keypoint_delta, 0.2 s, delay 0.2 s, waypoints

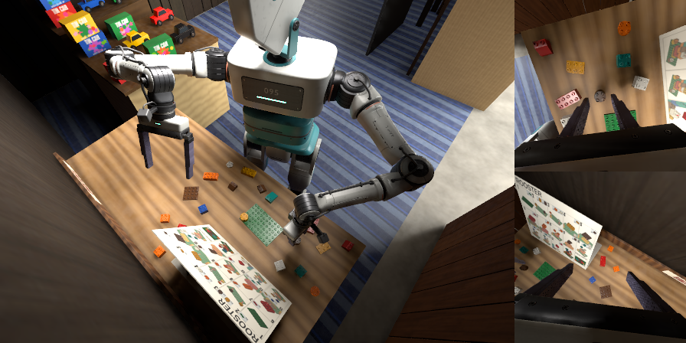R -294 603 406, -13 90 -42, -95 0 30, 128. L 109 881 281, 0 100 0, -73 0 -68, 52. Base. Camera 938, -4 84 54, 100 4 0

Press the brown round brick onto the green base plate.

R499500500 L500530500 B500500500
